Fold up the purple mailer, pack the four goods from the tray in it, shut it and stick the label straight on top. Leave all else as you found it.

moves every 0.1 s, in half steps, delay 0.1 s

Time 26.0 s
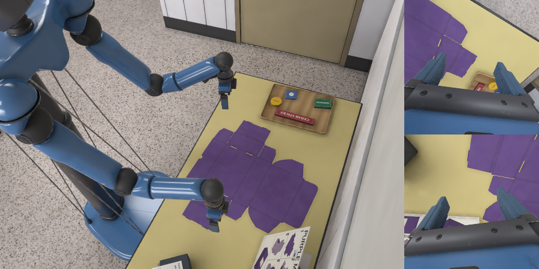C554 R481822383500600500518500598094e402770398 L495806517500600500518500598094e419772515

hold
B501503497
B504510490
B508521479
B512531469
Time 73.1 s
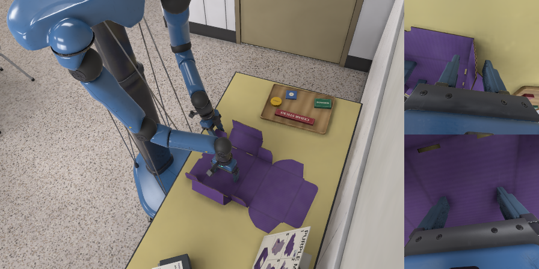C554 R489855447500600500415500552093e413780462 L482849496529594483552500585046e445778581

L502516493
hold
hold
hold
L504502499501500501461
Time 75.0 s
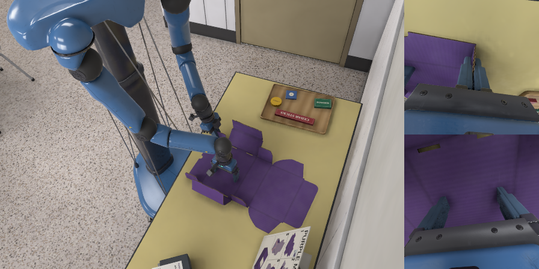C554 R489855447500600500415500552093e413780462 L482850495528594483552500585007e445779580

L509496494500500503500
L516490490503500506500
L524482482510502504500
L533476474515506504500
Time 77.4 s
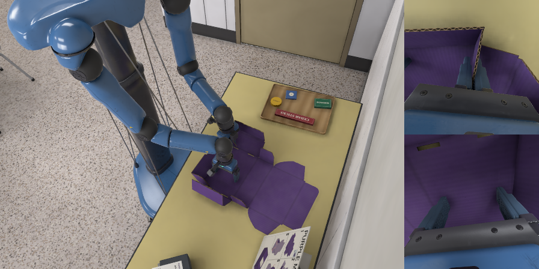C554 R489855447500600500415500553092e413779462 L497847483512599502570490571008e452785552

L500498494500500503521
hold
hold
hold
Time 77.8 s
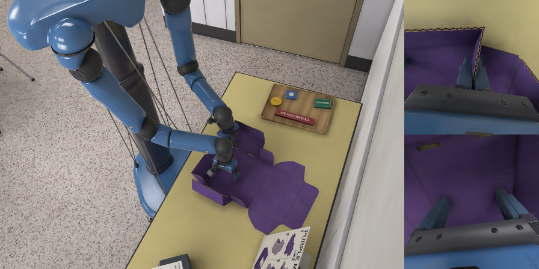C554 R489855447500600500415500553092e413779462 L497847483512599502569490571013e452785551

hold
hold
hold
hold
L504494499
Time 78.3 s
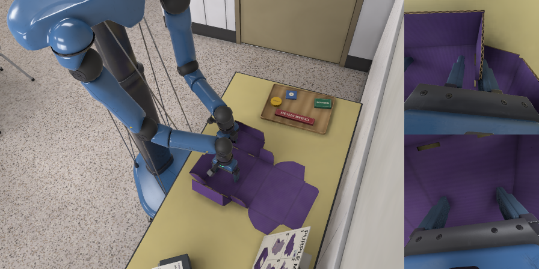C554 R489855447500600500415500553092e413779462 L497847483511599502570491571029e453785551

L506454497
L513418493500498503500
L533422485500496503500
L556448474500492506500
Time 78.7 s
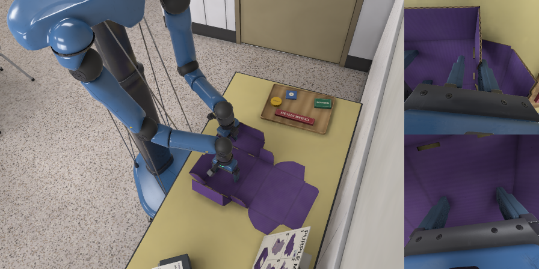C554 R489855447500600500415500553092e413779462 L499835482510599501569492572029e454785548

L578478463500488506500
L596500455500486508500
L604512449500484508500
L608514448498482507500
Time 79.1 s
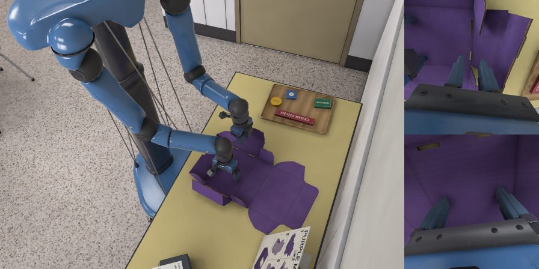C554 R489855447500600500415500553092e413779462 L516831474505600501562496578029e467783532

L608516451498482507500
L601514452498484507500
L563508470499492504500
L523504489
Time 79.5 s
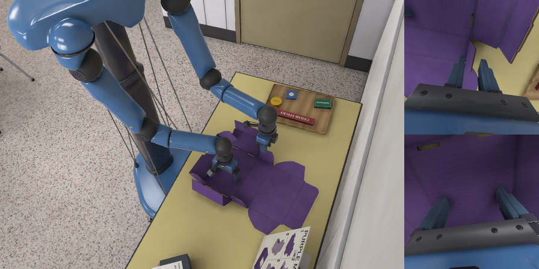C554 R489855447500600500415500553092e413779462 L538833463499600501552500585029e484775519

hold
hold
hold
hold
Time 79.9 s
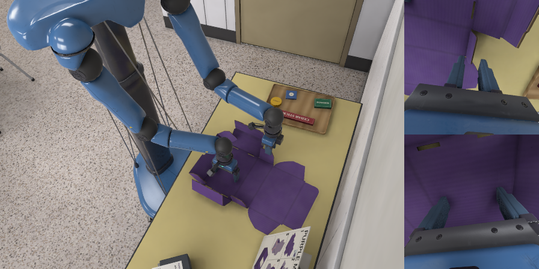C554 R489855447500600500415500553092e413779462 L539833463499600500552500585029e483775519

L501506496
hold
hold
hold
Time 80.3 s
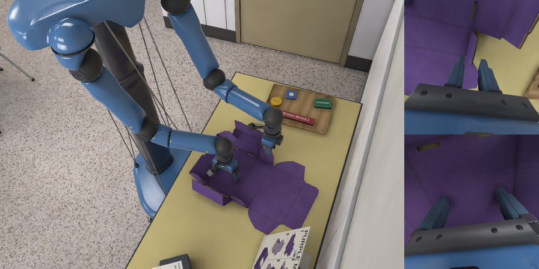C554 R489855447500600500415500553092e413779462 L539834463499600500552500585029e483775519

L510508490500500500517
L516514485499502499500
L511520489
L506526494500502500500
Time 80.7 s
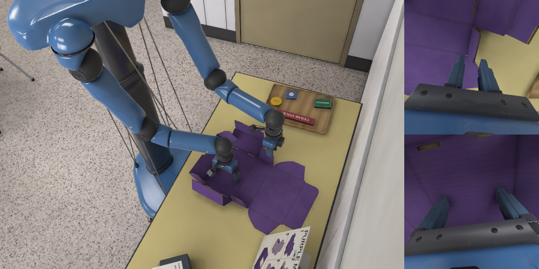C554 R489855447500600500415500553092e413779462 L540836461500600500553500585034e485774518

L503532497
L503540497
L500550494
L500554492
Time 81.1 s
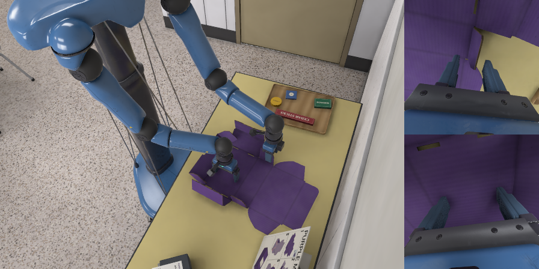C554 R489855447500600500415500553092e413779462 L540844461500600500554500584046e485773517

L499546490
L497532491
L500518494
hold
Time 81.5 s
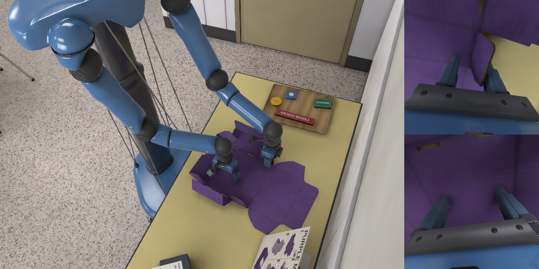C554 R489855447500600500415500553092e413779462 L539852459500600500554500584046e486772515

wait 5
L503502500
hold
hold
hold
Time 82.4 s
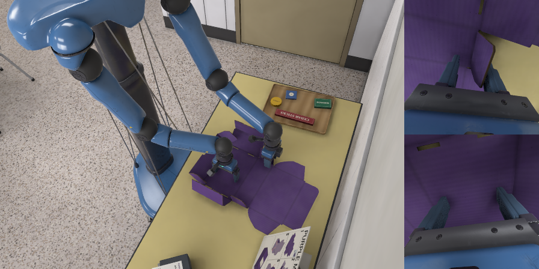C554 R489855447500600500415500553092e413779462 L539851460500600500554500584046e486772515

L503502497500500500461
hold
hold
hold
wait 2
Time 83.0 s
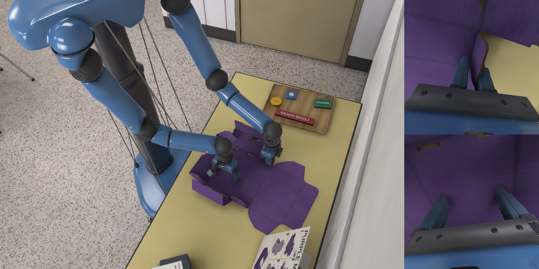C554 R489855447500600500415500553092e413779462 L539851460500600500554500584007e486772515

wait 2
L503504497501500501497
hold
L503504497500500500505
hold
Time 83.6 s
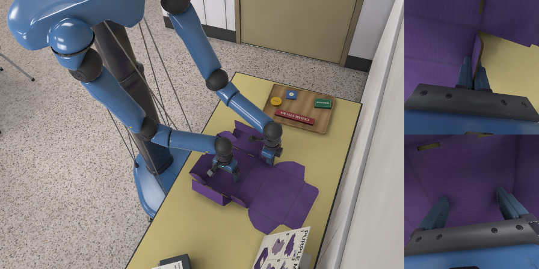C554 R489855447500600500415500553092e413779462 L539851460500600500554500584007e486772515

hold
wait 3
L497498500
L490490504499500499500
L479482512504498496500
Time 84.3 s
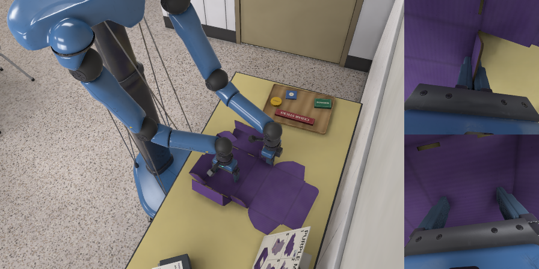C554 R489855447500600500415500553092e413779462 L539851460501600500554500584007e484774517

L469478516509494492500
L456482520511486489500
L447488523511480489500
L443496525506474492500
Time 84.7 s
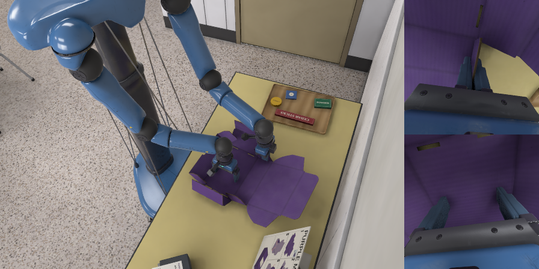C554 R489855447500600500415500552092e413779462 L532846464510599506548490587008e475779522

L443506525497474494500
L446518525489480500500
L450528523484488504500
L460532519483494505500
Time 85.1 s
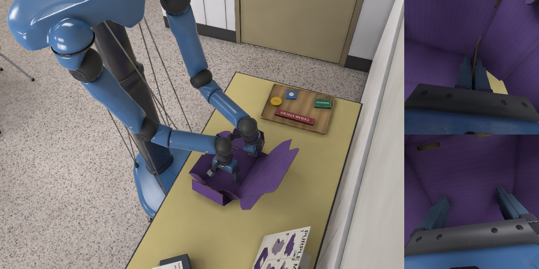C554 R489855447500600500415500552092e413779462 L520846469514599504534492594008e465783532

L469534516484496507500
L479532512489498505500
L487528507491500506500
L494520503
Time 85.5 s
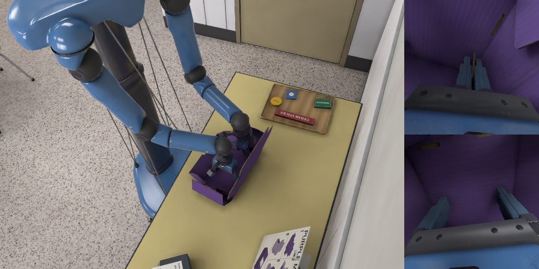C554 R489855447500600500415500552092e413779462 L514851472513599494532501595008e461784539

hold
hold
hold
R477494497500500500480 L501516499
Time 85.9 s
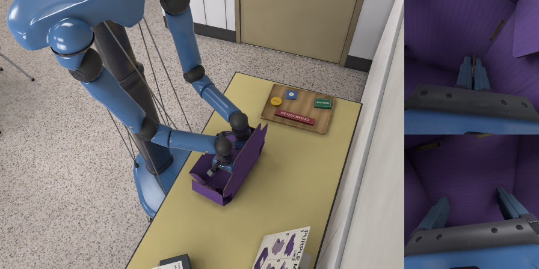C554 R489855447500600500415500552092e413779462 L513852472512599493532503595008e460784540

R458458491500502500500 L501522499
R444434482 L501522499
R427434479499504499500 L500522500
R417442477 L501522501
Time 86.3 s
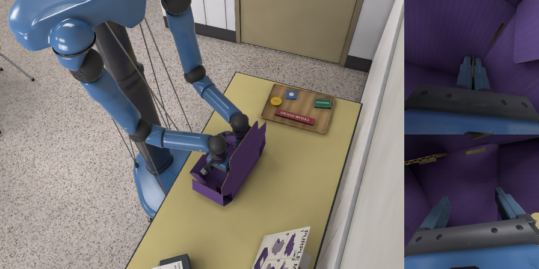C554 R479845444500600500416500554073e399783464 L514854472512599493532503595008e461784539

R414446475
R416450470 L499518501497500503500
R421454468
R449472479
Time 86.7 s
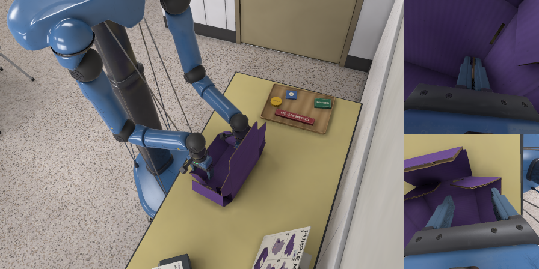C554 R460833439501600500416501555072e385785467 L514854472512599493532503595007e461784539

hold
hold
hold
R501500499501500501500
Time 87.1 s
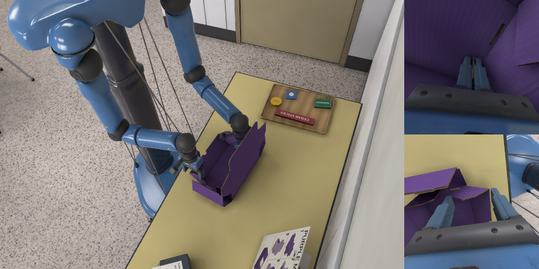C554 R456831437501600500416501555072e383785468 L514854472512599493532503595007e461784539

R503504497
R510520496501500501500
R517536495
R520528492
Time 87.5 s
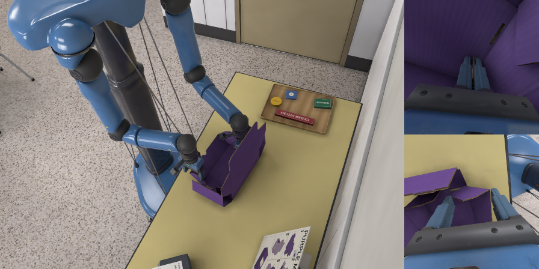C554 R457834437500600501416500554072e385785467 L514854472512599493532503595007e461784539

R520512489
R527500482
R534494478
R539496477
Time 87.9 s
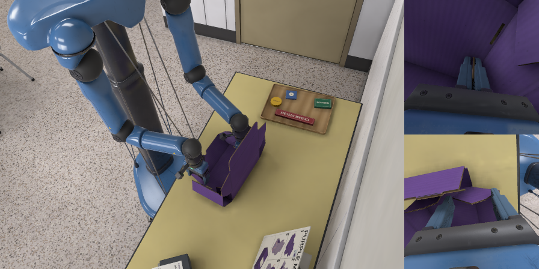C554 R462836434500600501416499555073e391785464 L514854472512599493532503595007e461784539

R541500477
R541506477500500500500
R541512477
R540518478
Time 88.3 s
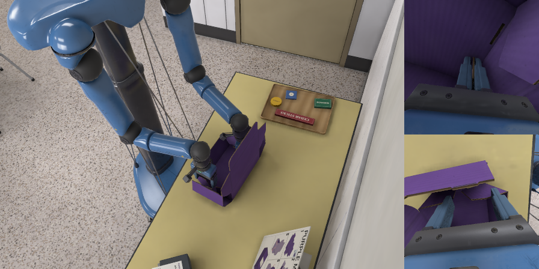C554 R470835429499600501416499554073e400783460 L514854472512599493532503595007e461784539

R534520481
R523518486
R513514493
R507512499
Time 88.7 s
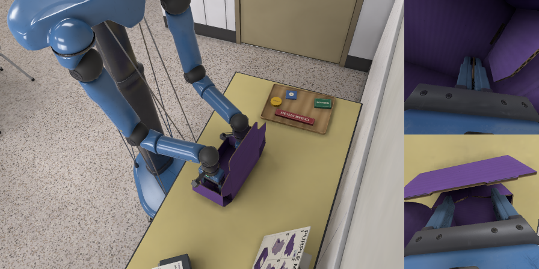C554 R476837426499600501416498554072e405782458 L514854472512599493532503595007e461784539

R508514503
R510516504 L499516501
R511518509
R511520511 L499510501
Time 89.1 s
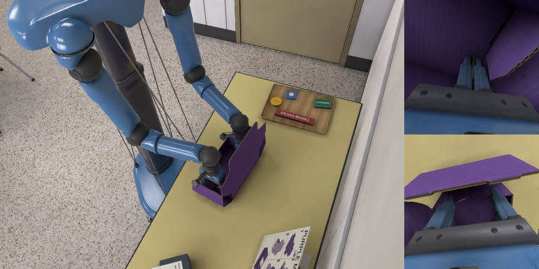C554 R477837426499600500417499555070e405781458 L514854472512599493532503595007e461784539

R510524510 L500506500
L500504500
hold
hold
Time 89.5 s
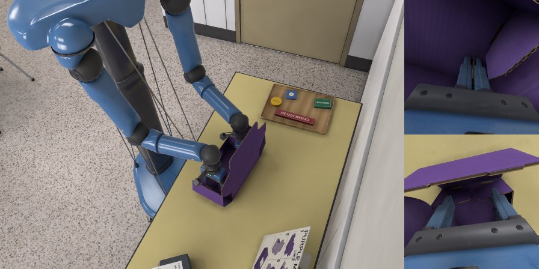C554 R478837427500600500416499555072e405782458 L514854472512599493532503595007e461784539

L500504500499500501521
hold
hold
hold
hold
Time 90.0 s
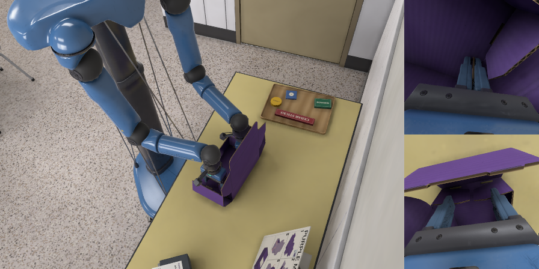C554 R478837427500600501416500554072e405781458 L513854471511599493532503595016e461784539

hold
hold
L504506504499500501500
L504498504
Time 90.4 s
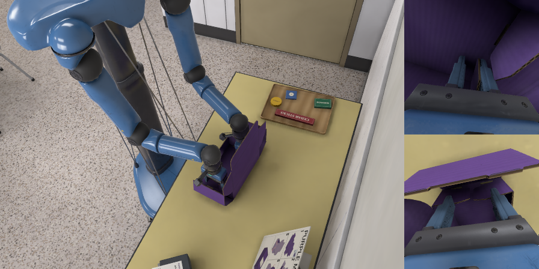C554 R479837427500600501416500554071e405781458 L513854471511599493532503595026e461784539

L504454504
L503404503499502501500
L499382501494502500500
L494382506490504498500
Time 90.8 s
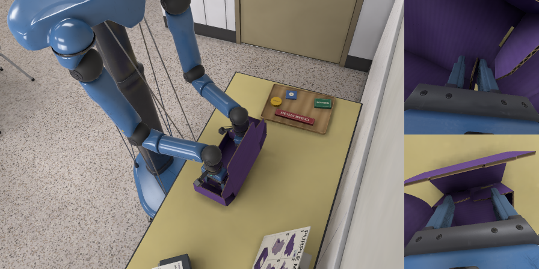C554 R479837427500600502416499554073e406781458 L513837471512599490532506595027e459785541

L500392525486508497500
L512408547485508496500
L533440571487508496500
L548472590489508497500
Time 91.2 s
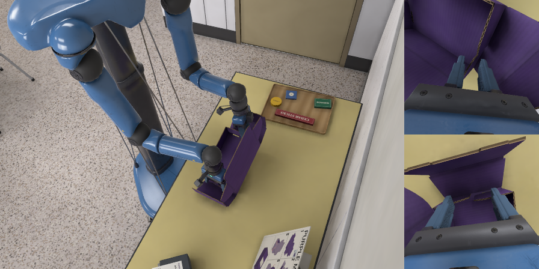C554 R479838427499600501416499554073e406781458 L515817481514597479538515591028e455785548

L556502599490508498500
L558526597494508500500
L554550590497510506500
L547570580500510511500
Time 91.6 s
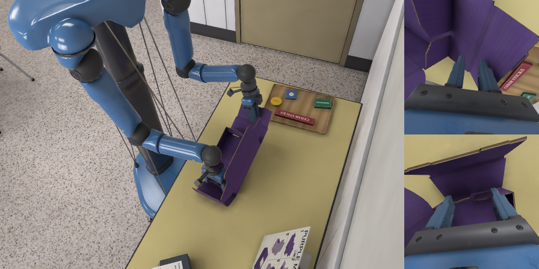C554 R479838427500600501416500554072e406781458 L527822502510595472544521587028e450785550

L536590560500512517500
L523604541500516523500
L507612521500516528500
L496606504500516528500
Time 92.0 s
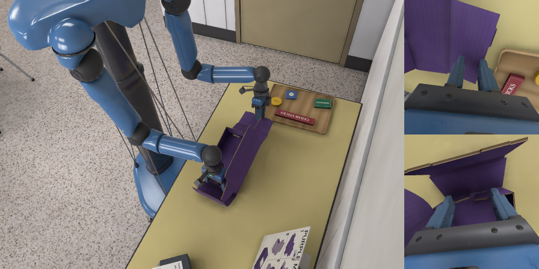C554 R479838427500600501416500554072e406781458 L532844512490595470549531582028e460785547

L494566500500510517500
L497522500
hold
hold
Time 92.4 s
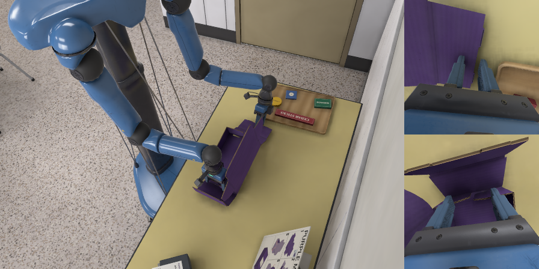C554 R479838427500600501416500554072e406781458 L531853512482594470550535579028e465784546

hold
L501502499501500501500
L500500497
hold
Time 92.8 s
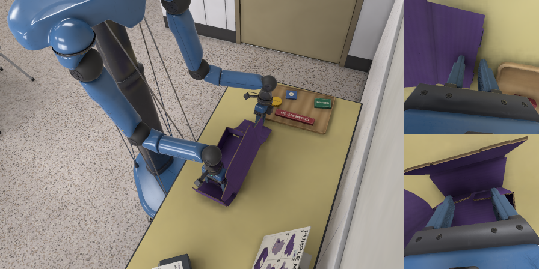C554 R479838427500600501416500554072e406781458 L531853512481594471550534580028e465784546

hold
hold
L506490509
L514476520
R494520503 L521462530
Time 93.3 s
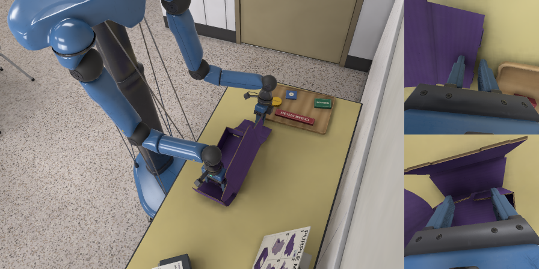C554 R479838427500600501416500554072e406781458 L532851513481594471550534580028e466784546

R496520504 L522450534
R498520507 L521438530
R501520510 L519430526
R505520511 L514426517
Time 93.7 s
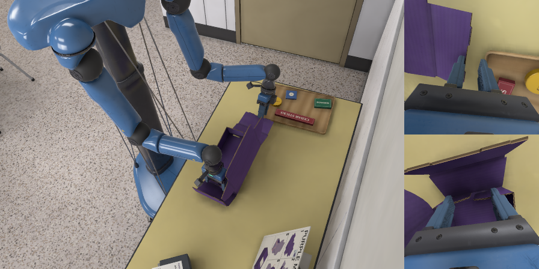C554 R479838428500600501416500554072e406781458 L536838520482594471550534580028e468784547

R507520513 L510426507
R508522511 L506442500
R507522510 L504470496500500500500
hold
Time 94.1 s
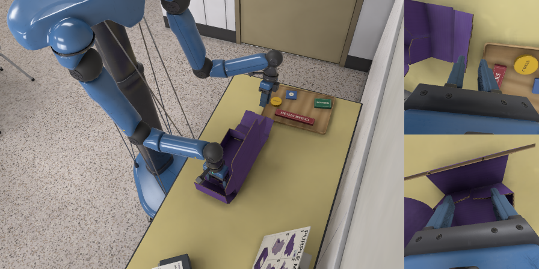C554 R481837430501600501416500554072e407781459 L537824523482594471550534580028e470784547

R501524499
hold
hold
hold
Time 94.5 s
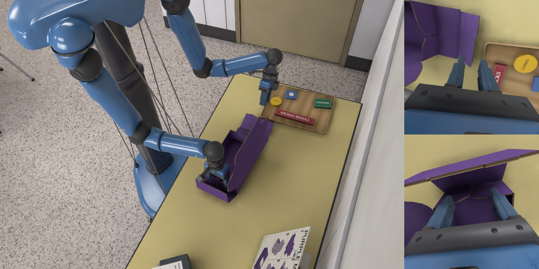C554 R482837431501600501416500554072e407781459 L537824522482594471550534579028e470784547

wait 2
L506504494
R499524496
hold
L504502496
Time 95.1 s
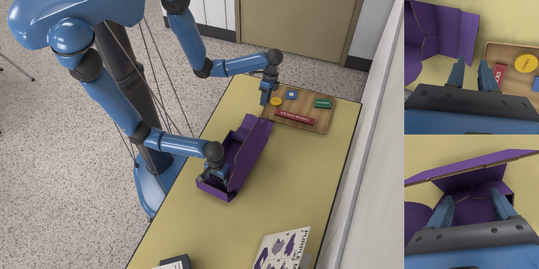C554 R482837431501600501416500554072e407781459 L538824522482594471550534579028e470783547

hold
L493512479500510497540
L478528449502530490540
L467538429503546486540
L464538429503550486540
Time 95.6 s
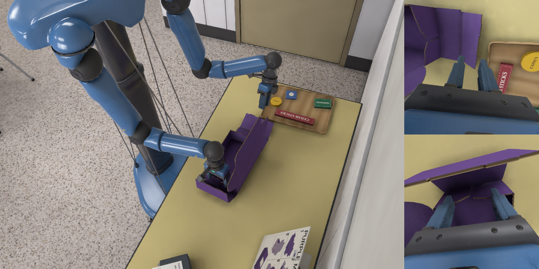C554 R482837431501600501416500554072e407781459 L534828515483595474563531571035e467784546

L468530439503548486530
L470520449502548487500
L474510459502550487500
L475500466504550487500
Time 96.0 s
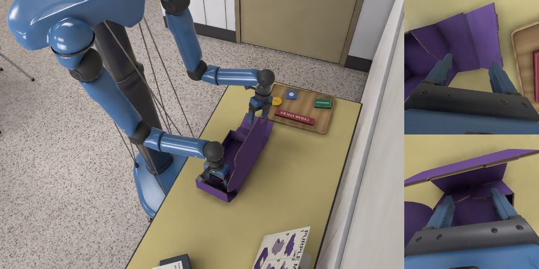C554 R482837431501600501416500554072e407781459 L526833503485597482588522542072e463785545

L479492470504548487500
L482486473504548490500
L482482473504550490500
L482482470506548489500
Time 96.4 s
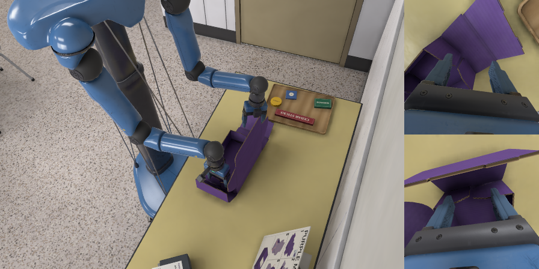C554 R482837431501600501416500554072e407781459 L521830497489599491599512506072e461785544

L484486469506548489500
L485490464504550490500
L484498460506548492500
L484510457506548492500
